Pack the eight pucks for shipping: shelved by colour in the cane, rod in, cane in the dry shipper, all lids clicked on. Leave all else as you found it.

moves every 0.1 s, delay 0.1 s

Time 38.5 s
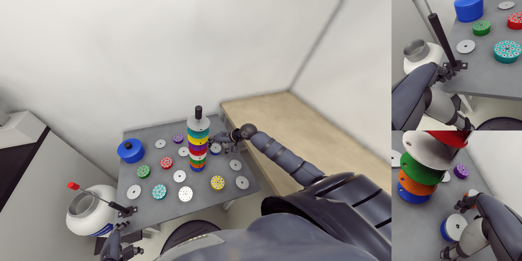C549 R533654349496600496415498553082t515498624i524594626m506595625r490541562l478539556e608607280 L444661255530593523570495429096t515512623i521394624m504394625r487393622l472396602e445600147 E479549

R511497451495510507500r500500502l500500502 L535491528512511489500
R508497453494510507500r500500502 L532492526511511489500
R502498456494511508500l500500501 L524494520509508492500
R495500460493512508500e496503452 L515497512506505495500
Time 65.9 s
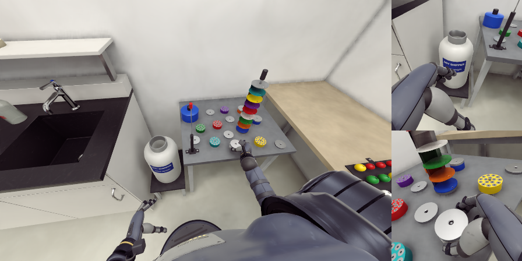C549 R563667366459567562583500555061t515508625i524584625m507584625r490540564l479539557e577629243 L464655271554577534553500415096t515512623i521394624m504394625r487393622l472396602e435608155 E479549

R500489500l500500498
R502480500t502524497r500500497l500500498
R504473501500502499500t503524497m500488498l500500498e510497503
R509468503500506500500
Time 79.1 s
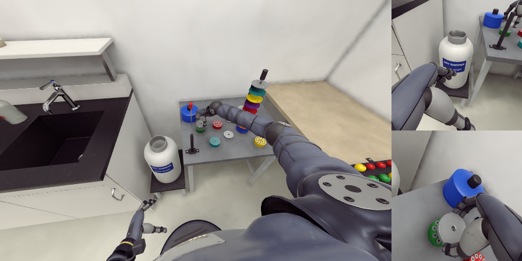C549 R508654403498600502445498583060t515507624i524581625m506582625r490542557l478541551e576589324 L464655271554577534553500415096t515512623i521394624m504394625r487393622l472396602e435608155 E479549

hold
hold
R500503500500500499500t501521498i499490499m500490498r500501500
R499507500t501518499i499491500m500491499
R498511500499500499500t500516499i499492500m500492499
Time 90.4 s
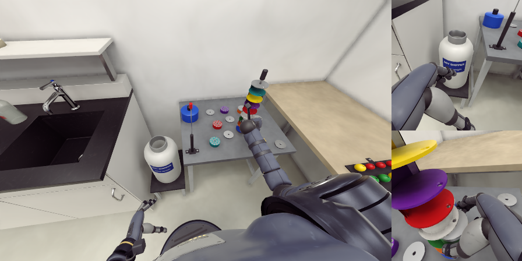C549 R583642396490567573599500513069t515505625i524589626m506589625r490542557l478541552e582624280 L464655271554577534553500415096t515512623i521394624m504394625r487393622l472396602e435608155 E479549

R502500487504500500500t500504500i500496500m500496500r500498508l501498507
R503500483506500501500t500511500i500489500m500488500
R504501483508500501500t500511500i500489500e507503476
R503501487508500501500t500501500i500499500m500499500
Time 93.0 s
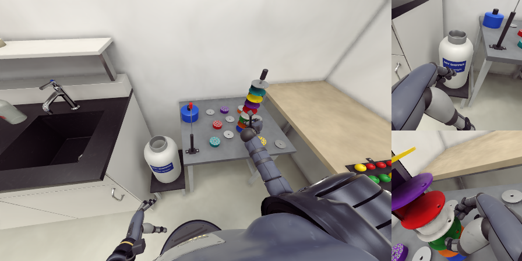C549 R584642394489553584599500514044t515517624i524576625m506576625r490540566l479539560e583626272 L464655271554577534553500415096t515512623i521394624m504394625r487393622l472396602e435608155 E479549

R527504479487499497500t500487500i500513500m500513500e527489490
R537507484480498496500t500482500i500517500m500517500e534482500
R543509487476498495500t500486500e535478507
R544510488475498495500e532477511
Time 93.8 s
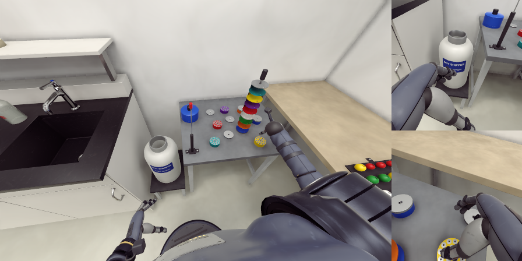C549 R614650379494591541598497519080t515499624i524594625m506594625r490540566l479539560e606611274 L464655271554577534553500415096t515512623i521394624m504394625r487393622l472396602e435608155 E479549

R540510490477498496500
R535509491480499496500
R525507493485499497500
R515504496491499498500
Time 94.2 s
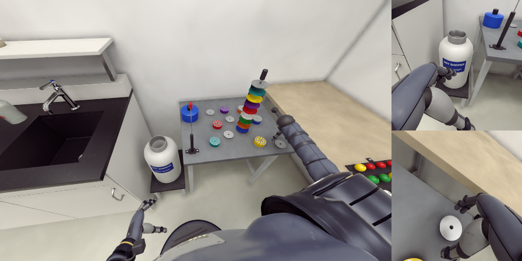C549 R632655373500600509597498523080t515499624i524594625m506594625r490540566l479539560e610603282 L464655271554577534553500415096t515512623i521394624m504394625r487393622l472396602e435608155 E479549

R507501498
R502500499499500499500
hold
hold
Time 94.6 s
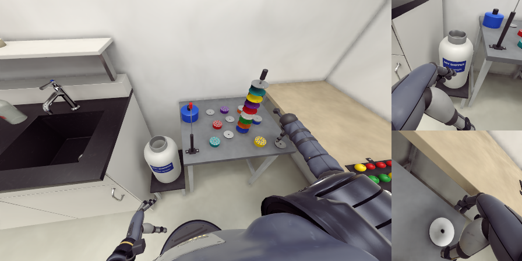C549 R636656372502600500597498524080t515499624i524594625m506594625r490540566l479539560e611602284 L464655271554577534553500415096t515512623i521394624m504394625r487393622l472396602e435608155 E479549

R499504500
R499509500
R500515500
R500518500
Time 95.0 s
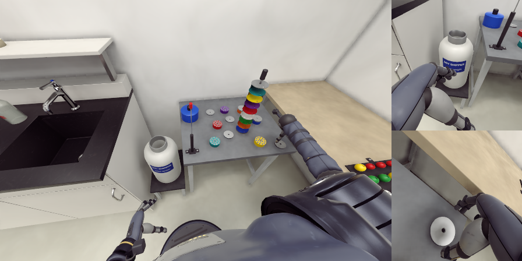C549 R636658372502600500597498524080t515499624i524594625m506594625r490540566l479539560e610602285 L464655271554577534553500415096t515512623i521394624m504394625r487393622l472396602e435608155 E479549

R499518500
R499515500e497502503
R500513500
R501511500
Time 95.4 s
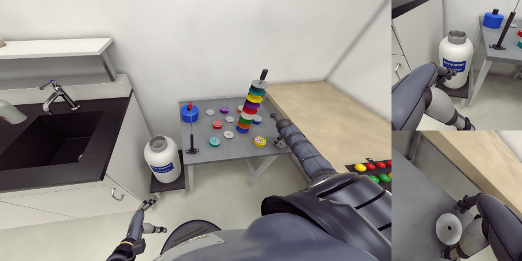C549 R636665372502600500597498524080t515499624i524594625m506594625r490540566l479539560e608604285 L464655271554577534553500415096t515512623i521394624m504394625r487393622l472396602e435608155 E479549

R500509500
R500505500
hold
Rt501501500
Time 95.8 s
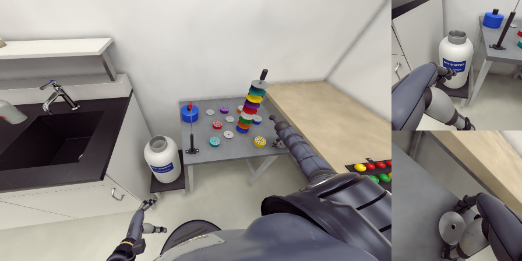C549 R636669372502600501597498524081t514499624i524594625m506594625r490540566l479539560e607605286 L464655271554577534553500415096t515512623i521394624m504394625r487393622l472396602e435608156 E479549

R499503500
Rt501509500i500491500m500491500
Rt501513500i500488500m500488500
Rt501513500i500488500m500488500
Rt501513500i500498500m500488500
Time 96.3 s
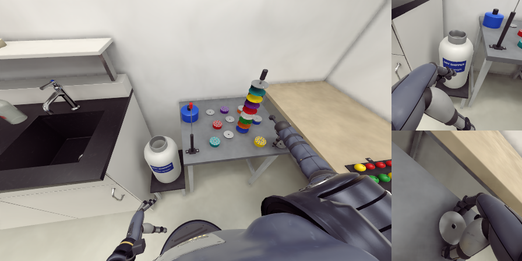C549 R636669372501600501597498524070t514502624i524587625m506587625r490540566l479539560e607605286 L464655271554577534553500415096t515512623i521394624m504394625r487393622l472396602e436608156 E479549

Rt500503500i500504500m500495500
Rt501508501i500496500m500498500r500500499l500500499
Rt501516500i499491500m500495499r500500497l500500497
Rt501524498i499487499m500491498l501500497
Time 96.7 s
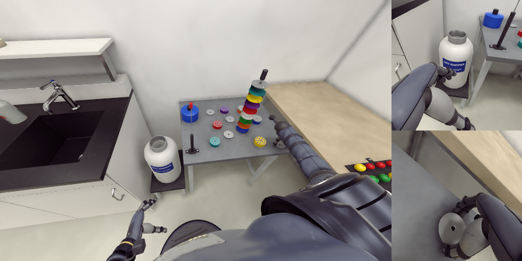C549 R636669372502600501597498524063t515505624i524585625m506582625r490540566l479539560e607605286 L464655271554577534553500415096t515512623i521394624m504394625r487393622l472396602e435608156 E479549

R501501499i499491499r500500497
R501496499i499490499m500490498r500500497l501501497
R501487500t501523498
R501476500m500489498r500500497
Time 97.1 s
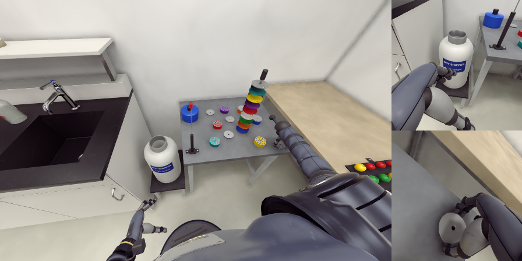C549 R636668372501600500597498524060t515507624i524582626m506582625r490540563l479539556e607605286 L464655271554577534553500415096t515512623i521394624m504394625r487393622l472396602e435608155 E479549

R494473500501498500500r500500497l500500498
R484478501503495501500
R471486502505490502500r500501497l500500498
R457493504505486502500
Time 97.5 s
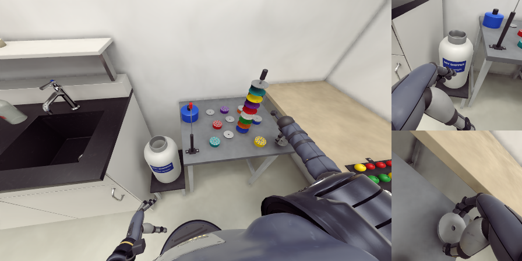C549 R633658372501600503596498527060t515507624i524582626m506582625r490540559l479540554e610603283 L464655271554577534553500415096t515512623i521394624m504394625r487393622l472396602e435608155 E479549

R448495505503484501500e499504493
R447493506498484498500r500501499l500501499e497501505
R456492506495487497500
R469493505495491498500
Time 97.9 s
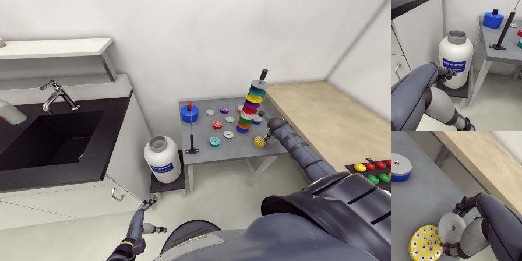C549 R612656374500600506588497548060t515507624i524581626m506582625r490541557l479540552e610604280 L464655271554577534553500415096t515512623i521394624m504394625r487393622l472396602e435608156 E479549

R483496503497495499500r499501499l500501499
R493498501
hold
R500500500500500501500
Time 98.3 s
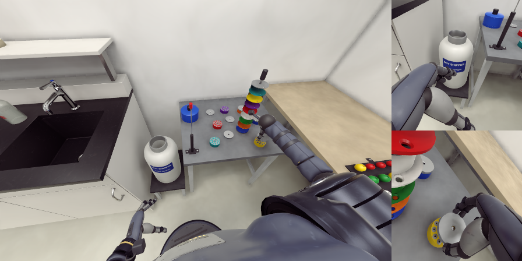C549 R603654375502600501583497555060t515507624i524581626m506582625r490542556l478542551e608605284 L464655271554577534553500415096t515512623i521394624m504394625r487393622l472396602e435608155 E479549

hold
hold
R501503500t501519498i499491499m500491498r500501499
R501507500500500501500t500517499i499492499m500492499
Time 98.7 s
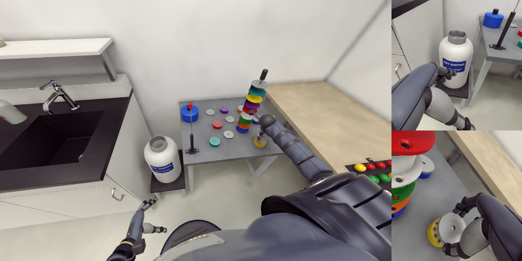C549 R603654375501600501583498555060t515507624i524581626m506582625r490542556l478542551e608605284 L464655271554577534553500415096t515512623i521394624m504394625r487393622l472396602e435608155 E479549

R501511501t500515499i500493499m500493499
R500512501501500501500t500514500i500494500
R500512501t501513500m500493499
R500510500t501518499i499492499m500491498r500500501l501500501
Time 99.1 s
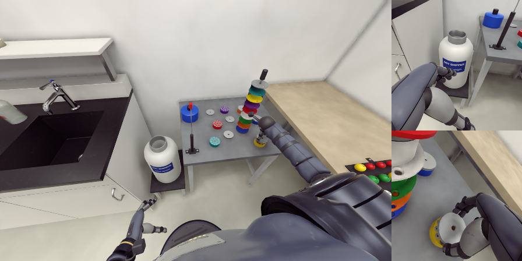C549 R604658375500600501583499555060t514507624i524582625m506582625r490543556l478542551e607606283 L464655271554577534553500415096t515512623i521394624m504394625r487393622l472396602e435608155 E479549

R500509500t502536494i498483498m499483496r500499502l501499502
R500510500t505554483i497473494m499474491
R500511500t506557480i497472493m499472490l501500500
R500514499t506558480i497471493m499472491r500501499l500501499
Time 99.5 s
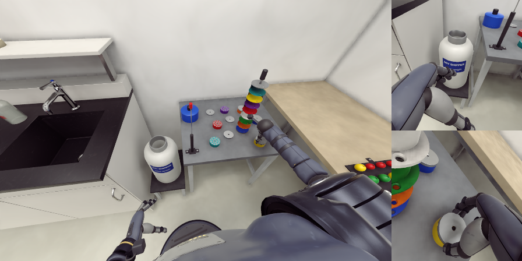C549 R604662376500600502583499555059t514508624i524581625m506582625r490542557l479541552e606608283 L464655271554577534553500415096t515512623i521394624m504394625r487393622l472396602e435608156 E479549

R500516499
R500517499t507557479
hold
Rt507556480i498472493m501473492r500500499
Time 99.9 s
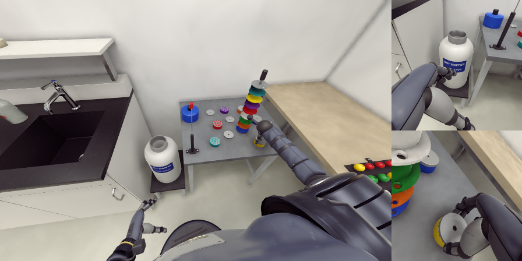C549 R604663377500600503583498555058t513508624i523580625m505581624r490543557l478542551e606608284 L464655272554577534553500415096t515512623i521394624m504394625r487393622l472396602e436608157 E479549

Rt506555482i498473494m501474493
Rt506554483
R500515499498500501500t504542491i498480497m500481496
R500511499t501515499i499493499m500493499
R500507499t500499500i500501500m500501500
R500504499t500498500i500502500m500502500
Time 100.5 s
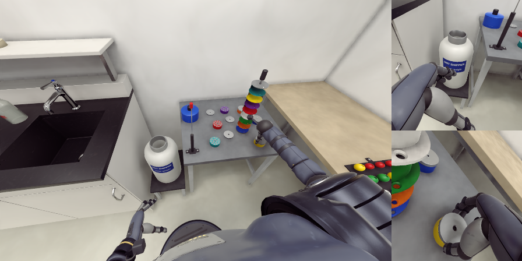C549 R604663377500600503583498555060t514507624i524580625m506582624r490543556l478542551e606608284 L464655272554577534553500415096t515512623i521394624m504394625r487393622l472396602e436608156 E479549

R500499499t500497500i500503500m500503500
R500491499t500497499i500504500m500504500
R500486498t501492499i500512500m500511500r500500503l501498502
R500483498503500501500t501493500i500512500m500512501r500499504l500499503e509493496
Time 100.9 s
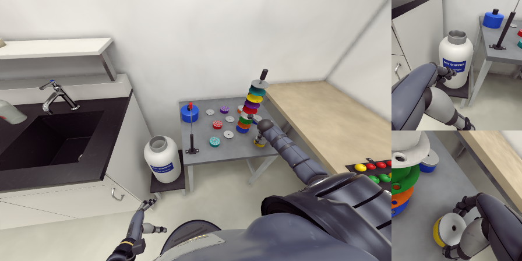C549 R604661376500600502583499555068t514503624i524585625m506586625r490543556l478542551e606608283 L464655271554577534553500415096t515512623i521394624m504394625r487393622l472396602e435608155 E479549

R501483498506501503500t501496501i500507500m501507501r500498507l501498506
R502489496512503507500t501500501m501501500r500499504
R503495493517504510500t501502501r500501503l500500503
R503500491521505511500t500502500m500499500r500500502l500500502
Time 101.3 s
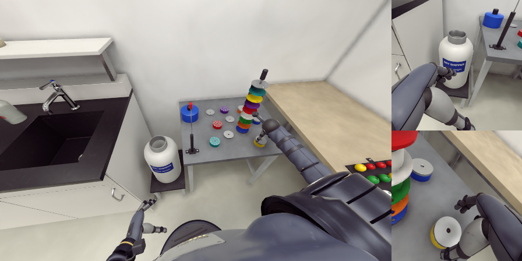C549 R604655375493599515585499553082t515497624i524594625m506595625r490541563l479539557e609606278 L464655271554577534553500415096t515512623i521394624m504394625r487393622l472396602e435608155 E479549

R503503491523505512500r500500502l500500502
R503504492523505512500
R503504492522505512500r500499501e485516461
R503504492521505511500r500499501e482515466
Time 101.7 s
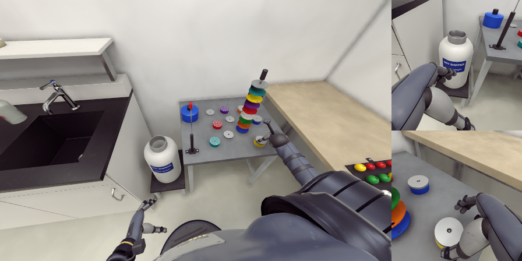C549 R605656372478586546589498546080t515499624i524594625m506594625r490541565l479540559e608612261 L464655271554577534553500415096t515512623i521394624m504394625r487393622l472396602e435608155 E479549

R502504493519504510500
R501503495514503507500
R501502497508502504500
R500502499504501502500
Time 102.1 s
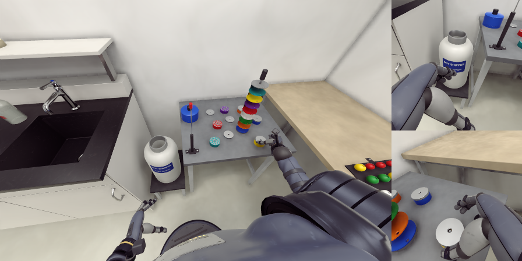C549 R605656371470569566591500541080t515499624i524594625m506594625r490540565l479540559e600618249 L464655271554577534553500415096t515512623i521394624m504394625r487393622l472396602e435608156 E479549

hold
R500500500
hold
R500501500
R499505502
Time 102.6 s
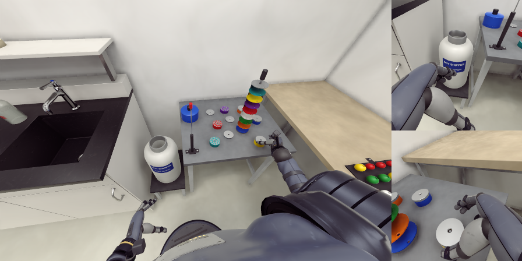C549 R605657370470567568592500540080t515499624i524594625m506594625r490540565l479540559e599619247 L464655271554577534553500415096t515512623i521394624m504394625r487393622l472396602e435608155 E479549

R498510503
R498515505
R498518506
R498517505
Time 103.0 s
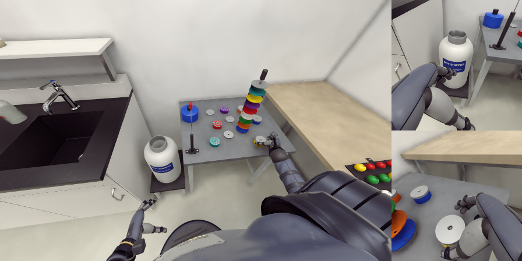C549 R605662372470567568592500540080t515499624i524594625m506594625r490540565l479540559e596620249 L464655271554577534553500415096t515512623i521394624m504394625r487393622l472396602e435608155 E479549

R498513504
R498509503
R499505502
hold
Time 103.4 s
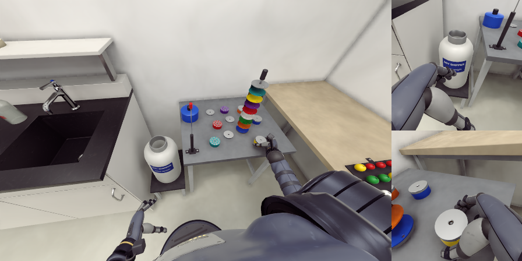C549 R604667374470567568591500540080t515499624i524594625m506594625r490540565l479540559e593623251 L464655271554577534553500415096t515512623i521394624m504394625r487393622l472396602e435608155 E479549

hold
Rt500505500i500495500m500496500
Rt500513500i500488500m500488500
Rt500513500i500488500m500488500
Rt500512500i500488500m500488500
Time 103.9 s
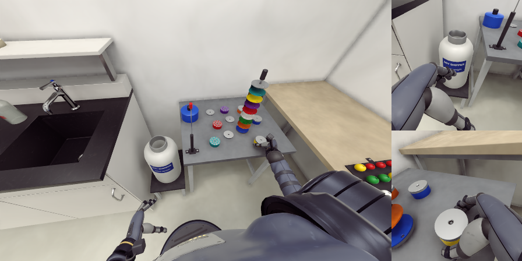C549 R604667374470567568592500540071t515504624i524589625m506590625r490540565l479540559e593623252 L464655271554577534553500415096t515512623i521394624m504394625r487393622l472396602e435608155 E479549

Rt500503500i500498500m500499500
R500500500t501513500i499495500m500496499r500500498l500500499
Rt501522498i499491499m500492498r500500497l500500497
Rt501525497i499489499m500490498l501500497
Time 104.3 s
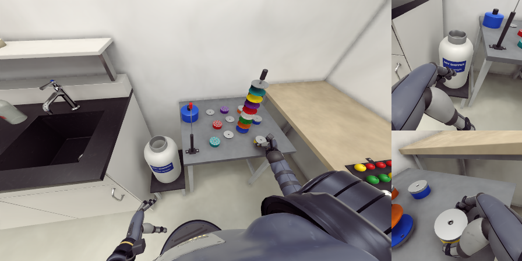C549 R604667374470567568592500540061t515508624i524584625m506584625r490540565l478540559e593623252 L464655271554577534553500415096t515512623i521394624m504394625r487393622l472396602e435608155 E479549

R500499500t501525497i499487499m500488498r500500497
R500494500r500500497l501501498e505497500
R500487500l500500498e508495499
R499475500500501500500t503525497r500500497l500500498e509495498
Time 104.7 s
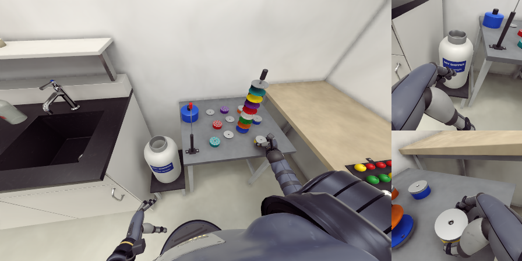C549 R604666374470567568592500540060t514509624i524584625m506584625r490540561l479540555e593622251 L464655271554577534553500415096t515512623i521394624m504394625r487393622l472396602e435608155 E479549

R496465500500502500500l500500498e509495497
R492457500500503500500r500501497l500501498e507496499
R488453500500504500500e503498502
R485449500500506500500e499501507
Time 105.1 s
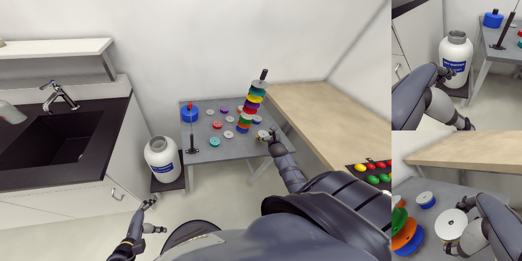C549 R602650374473567569593500537060t514509624i524584625m506584625r490541558l479541553e597620251 L464655271554577534553500415096t515512623i521394624m504394625r487393622l472396602e435608155 E479549

R483446501500507500500r499501499l500501498e497503513
R482445501500507500500e496503520
R482445501500507500500e496502526
R482445501500507500500t504525497r500501499e496501532
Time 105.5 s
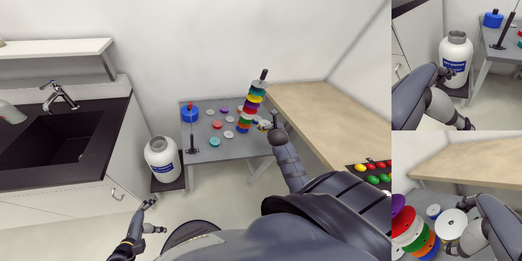C549 R595628374480567571596500527060t514509624i524584625m506584625r490542557l478542551e596621256 L464655271554577534553500415096t515512623i521394624m504394625r487393622l472396602e435608155 E479549

R482446501500507500500e495499538
R483451504500506500500e495496541
R485458507500505500500e495493541
R489470512500504500500
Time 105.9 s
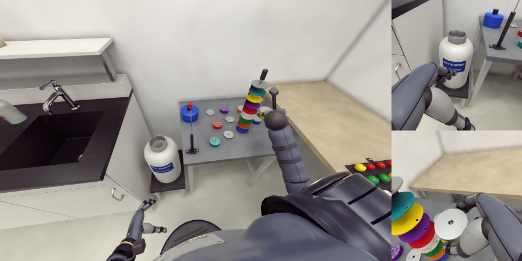C549 R588606375487568573598500517060t515509625i524584625m506584625r490542556l478542551e593621271 L464655271554577534553500415096t515512623i521394624m504394625r487393622l472396602e435608155 E479549

R493483517
R495493516
R497497512
R499499506
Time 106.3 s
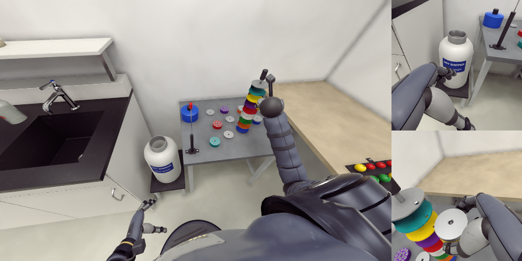C549 R585600381489568573599500515060t515509625i524584625m506584625r490542556l478542551e591618283 L464655271554577534553500415096t515512623i521394624m504394625r487393622l472396602e435608155 E479549

hold
hold
R500499499501500500500
hold
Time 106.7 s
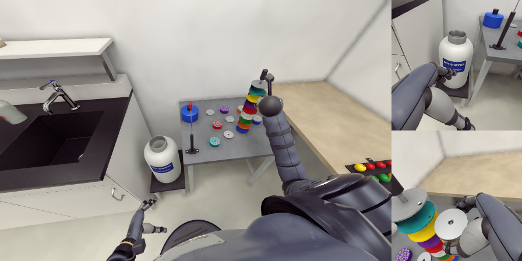C549 R585600382489568573599500515060t515509625i524584625m506584625r490542556l478542551e590618285 L464655271554577534553500415096t515512623i521394624m504394625r487393622l472396602e435608155 E479549

R499499501
R499499504
R499499509t501525497r500501500
R498499513
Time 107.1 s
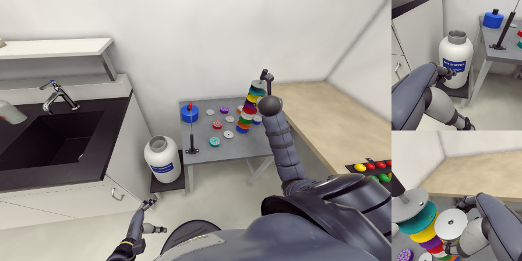C549 R585600383489567573599500515060t515509625i524584625m506584625r490542556l478542551e590618285 L464655271554577534553500415096t515512623i521394624m504394625r487393622l472396602e435608155 E479549

R497499517e498495513
R497499519e497494515
R498499519e496495514
R498499516e495496512
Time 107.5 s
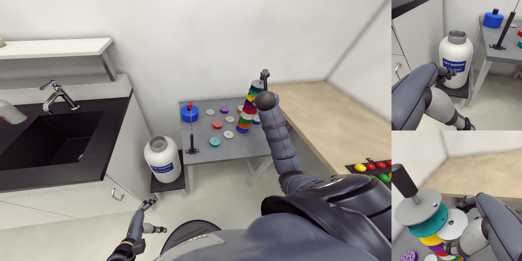C549 R584600391489567573599500515060t514509625i524584625m506584625r490543556l478542551e588616291 L464655271554577534553500415096t515512623i521394624m504394625r487393622l472396602e435608155 E479549

R498499511e497497508
R499500507t503519498i499491499m500491498e498498505
Rt501506500i500497500m500497500e499499502
R500500500t500499500i500501500m500501500
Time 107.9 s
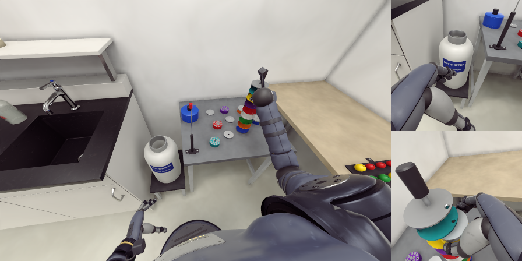C549 R583600396489567573599500515060t515509625i524584625m506584625r490543556l478542551e587615294 L464655271554577534553500415096t515512623i521394624m504394625r487393622l472396602e435608155 E479549

Rt500498500i500502500m500502500
Rt500497500i500503500m500503500
Rt500497500i500503500m500503500
hold
Rt500499500r500498503l500499504
Rl500499503
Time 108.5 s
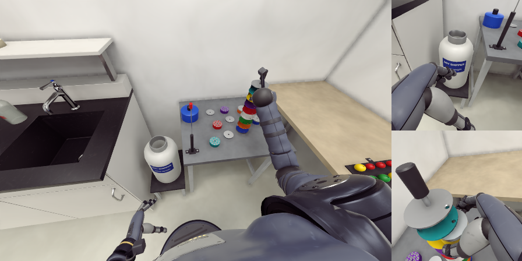C549 R583600396489567573599500515069t514505625i524588625m506588625r490543556l478542551e587615295 L464655271554577534553500415096t515512623i521394624m504394625r487393622l472396602e435608155 E479549

Rr500498507l501498506
R500501499r500500504l500500503
R501501494502501500500r500500503l500500503
R502500488504501501500t501503500i500495500m500496500r500499504l501499503
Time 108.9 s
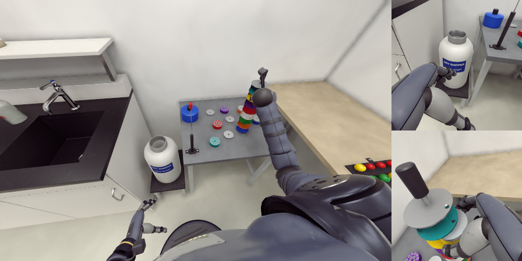C549 R583601395489567573599500515069t514504625i524589625m506589625r490541562l478540556e587615294 L464655271554577534553500415096t515512623i521394624m504394625r487393622l472396602e435608155 E479549

R503500484506500501500t501511500i500488500m500488500l501499503
R503500483508500501500t500511500
R502501487508500501500t500509500i500495500m500495500
R501501492507500500500t500503500i499503500m500497500e504506482
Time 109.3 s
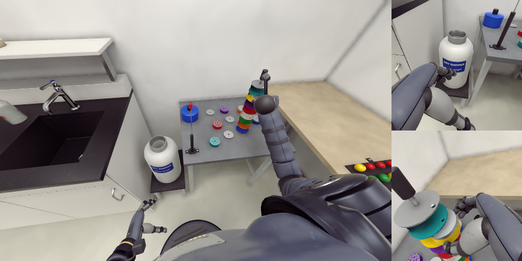C549 R584600390489560579599500514052t515513625i524579625m506579626r490540566l479539559e588619286 L464655271554577534553500415096t515512623i521394624m504394625r487393622l472396602e435608155 E479549

R501501496506500500500t500498500i499500500m500499500e504503488
R500500498504500500500t500504499i499495499m500496499r500500499
R500500501t500502500i500497500m500499500r500501500
R499500505t500507499i500498500m500497499
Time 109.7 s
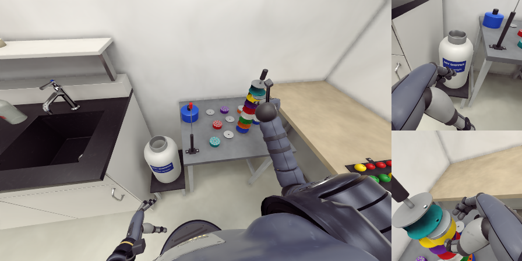C549 R585600387488553584599500514047t515515624i523578625m506576625r490540566l479539559e589620281 L464655271554577534553500415096t515512623i521394624m504394625r487393622l472396602e435608155 E479549

R499500509t500500501m500501500r500500501
R498500511t500499500
R498500513
R498500514
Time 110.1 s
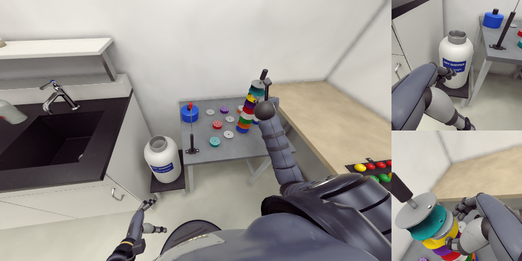C549 R584600391488553584599499514043t515518625i523576625m506575625r490540566l479539559e588620283 L464655271554577534553500415096t515512623i521394624m504394625r487393622l472396602e435608155 E479549

R498500512t501499500i501500500
R499500509
R500500506
R500500503
